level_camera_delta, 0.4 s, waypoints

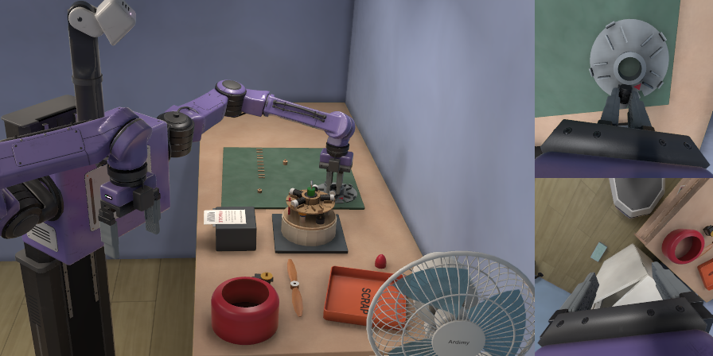R -230 665 1044, 0 100 0, 57 0 82, 94. L 234 955 1811, -1 100 0, 97 1 -26, 19. Base. Camera 1803, 1 45 89, 100 -3 0

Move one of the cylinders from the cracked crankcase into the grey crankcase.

R500500500 L500516500500500500497 B500500500
